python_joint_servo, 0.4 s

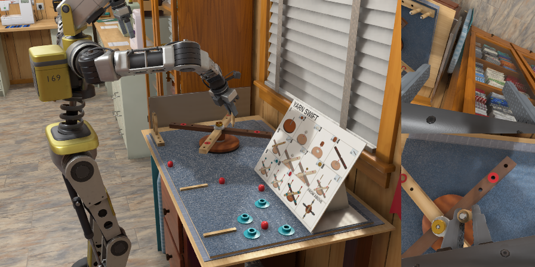R joints 101 37 -122 92 -108 42 53, 580 -170 178, 50 13 -86, 25 -97 0, 13. L joints 144 81 -103 122 -71 108 -136, 324 339 437, 26 0 -97, 0 100 0, 110. Torso joints 476. Base. Camera -227 -1614 778, 38 84 -39, 90 -43 -2
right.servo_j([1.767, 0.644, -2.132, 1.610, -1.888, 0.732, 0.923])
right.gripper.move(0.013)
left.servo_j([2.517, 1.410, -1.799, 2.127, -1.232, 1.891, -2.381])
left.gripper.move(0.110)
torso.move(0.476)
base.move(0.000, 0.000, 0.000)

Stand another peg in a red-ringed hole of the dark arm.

right.servo_j([1.657, 0.549, -2.038, 1.173, -1.587, 0.710, 0.478])
right.gripper.move(0.000)
left.servo_j([2.517, 1.411, -1.799, 2.128, -1.233, 1.891, -2.381])
